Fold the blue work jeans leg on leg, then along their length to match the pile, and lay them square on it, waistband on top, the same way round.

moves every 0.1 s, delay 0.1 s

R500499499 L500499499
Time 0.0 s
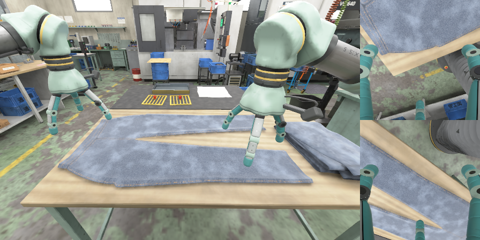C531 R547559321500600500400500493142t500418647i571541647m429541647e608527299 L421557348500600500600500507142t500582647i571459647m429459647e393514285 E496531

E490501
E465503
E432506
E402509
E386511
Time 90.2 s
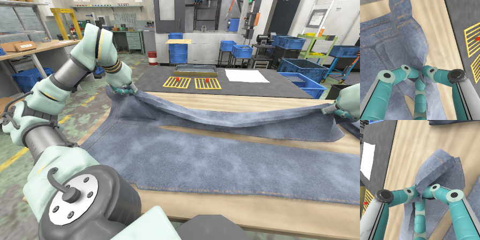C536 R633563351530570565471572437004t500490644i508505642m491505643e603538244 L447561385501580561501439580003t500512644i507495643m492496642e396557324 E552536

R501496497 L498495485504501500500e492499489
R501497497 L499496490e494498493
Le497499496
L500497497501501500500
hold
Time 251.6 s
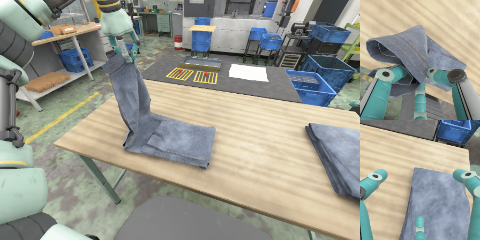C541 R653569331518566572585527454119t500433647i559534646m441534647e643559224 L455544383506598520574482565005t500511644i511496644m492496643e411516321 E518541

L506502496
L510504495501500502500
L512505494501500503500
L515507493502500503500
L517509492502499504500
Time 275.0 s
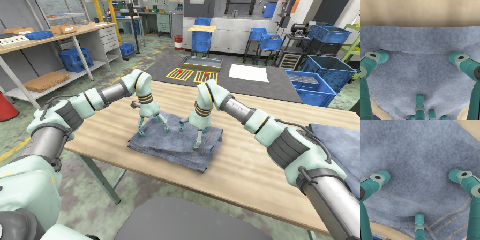C541 R517620357485599508587517453106t500437646i554529647m449528647e572572300 L471621372515599491497509600109t500561647i556467647m446469647e412568329 E518541

R503503487501510500500m494505499e511504497 L510503503501510499500t500490500i487509501m513507500
R503502487501510500500i499503499m493505499e512501497 L510502503501510499500t500492500i489508500m510506500
R503502487500510500500i499504500m494506500e511500497 L510502502500510499500t500496500i492506500m505503500
R503502487500509500500e509502497 L510502502500510499500i496505500m502501500
R503502487500509500500m493507499e509504496 L511502502500510500500i497504500
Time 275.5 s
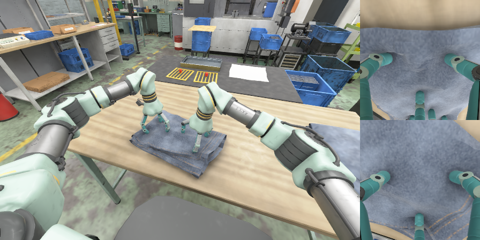C541 R518620352486599510580517442107t500437646i553531646m447529647e577572298 L475621374514599490510509599093t500553646i549470646m454473647e417567331 E518541

R503503486500509500500e509505496 L511502502500510500500i498503500m501501500
R503503486500510500500e508504497 L511502502500510499500
R502503486500510500500e508503497 L511502501500510499500
R502502487500510500500m495507499e508501497 L511502501500510499500
R501502487500509500500e506500498 L511502501500509500500m502501500
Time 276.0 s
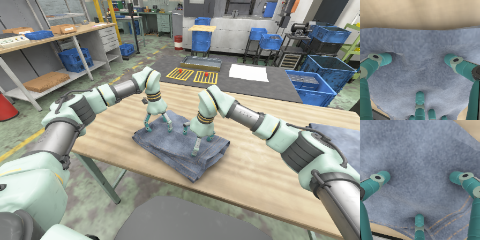C541 R518620348487598512571517432108t500438646i553532646m446530646e580572297 L479621375512599488524509597095t500553646i550469646m452473647e422566333 E518541

R502502488500508500500 L510502500500508500500i498504501
R501503489500506500500 L508502500500507499500
R501503492500505500500i500501501 L506502499500506499500m501501500
R501503493 L505502499
hold
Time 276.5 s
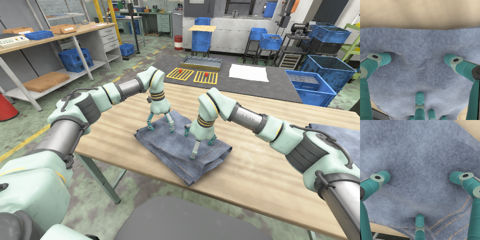C541 R518620345488598513564517425109t500438646i554532647m446531646e582572297 L482621375511599487533509594096t500553646i551468646m452472647e425565334 E518541

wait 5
Ri500501500
Rm496506500
hold
Ri500502499
hold
L502502499
R501503496501501500500m495506499 L502502499500502499500
R501503495501502500500 L503502499
R501503494500503499500 L504502499500503499500
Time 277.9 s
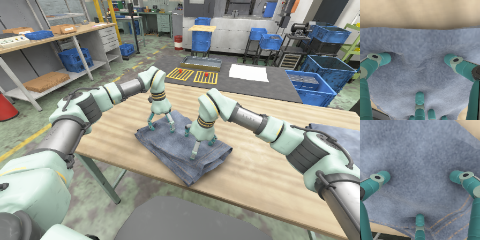C541 R518620344488598513563518425109t500437646i554531646m446531647e582573296 L482621375511599487534509594097t500553646i551468646m452472647e425565334 E518541

R501503493500503499500i499502500 L506502499500504500500
R501503493500504499500 L507502499500505500500
R501502491500505500500 L508502499500506499500
R501502490500506500500e503501499 L509502499500507499500
R500503489501508500500e504499499 L510502499500508499500
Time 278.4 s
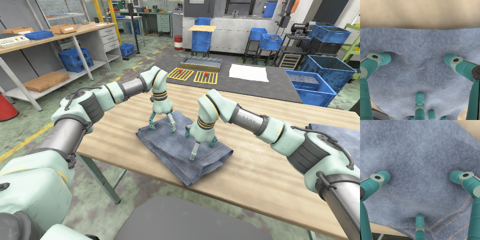C541 R519620342489599513559517421109t500438646i554531646m446531647e583573296 L484621375510599487539509592097t500553646i551468646m452472647e428564335 E518541

R500503488501508500500e504498499 L511502499500509499500
R500503487500509500500i499501500 L512502499500510499500
R500503486500509500500i499501501 L513502498500510499500
R500503486500509499500 L513502498500510500500
R500503486500509499500m495505499e502501499 L513502498500510500500
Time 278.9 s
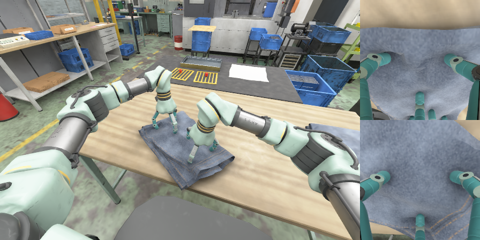C541 R518620338491598515549518415109t500438646i554531646m446531647e585572296 L488621375509599486550508586097t500553646i551468646m452472647e432563336 E518541

R500503486500509499500e502497500 L514502497499510499500
R500503487500510500500e502497500 L514502497499510499500
R499502487500510500500i499502500e501499500 L514502497499510499500
R499502487500509500500 L514502496500510499500
R499502487500509499500 L513502496500510499500
